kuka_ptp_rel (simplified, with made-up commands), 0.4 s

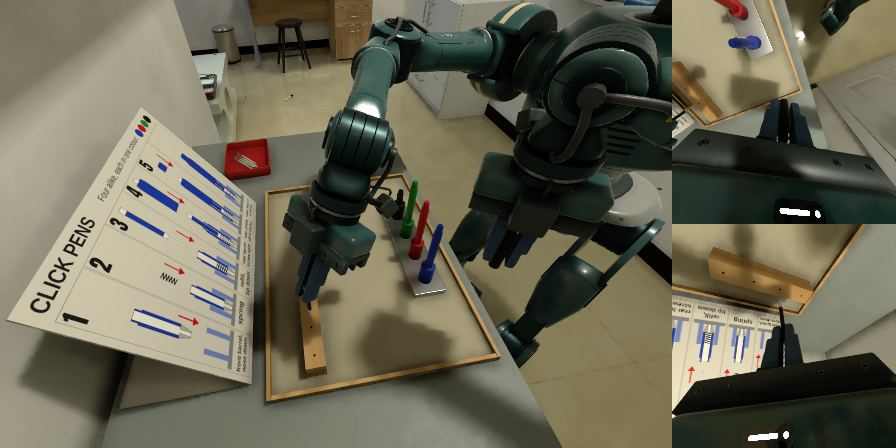R joints 101 6 -99 56 -94 68 -140, 662 -13 141, 45 9 -89, -21 98 0, 5. L joints 109 31 -90 97 107 -97 100, 446 106 199, 0 0 -100, -54 84 0, 15. Torso joints 257. Base. Camera 737 209 503, -34 -61 -72, -85 52 -3

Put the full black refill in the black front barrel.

R: PTP_REL {A1 8.21, A2 10.77, A3 -2.78, A4 24.08, A5 -0.55, A6 4.64, A7 20.61}
R: GRIP(0.2)
L: PTP_REL {A1 -0.03, A2 0.05, A3 -0.01, A4 0.01, A5 -0.02, A6 0.02, A7 -0.04}
L: GRIP(8.4)
